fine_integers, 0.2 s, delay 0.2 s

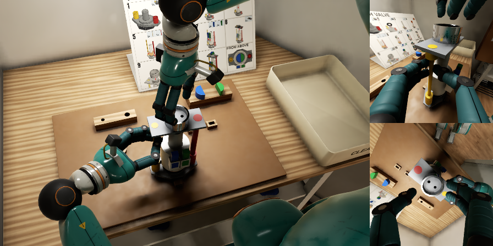R 434 -113 273, -1 0 -100, -27 96 0, 58, tips 0 -38 146, 12 37 146, -12 37 147. L 457 -64 177, 4 -98 -21, -100 -4 0, 2, tips 0 10 145, 12 -9 147, -12 -10 147. Base. Camera 145 207 770, 39 -47 -79, -72 -69 6
43431,-11263,27331,4291,-31002,-10,5756,0,-3793,14550,1151,3684,14621,-1151,3661,14664,45717,-6375,17680,13937,-13451,11285,214,0,976,14482,1152,-884,14678,-1151,-1012,14656,0,0,0

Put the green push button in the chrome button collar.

44523,-15006,28497,10007,-29683,2,5819,0,-3850,14551,1152,3693,14614,-1151,3773,14668,45682,-6398,17664,13932,-13442,11275,0,0,-958,13489,1151,807,13887,-1151,848,13778,-4,1,0
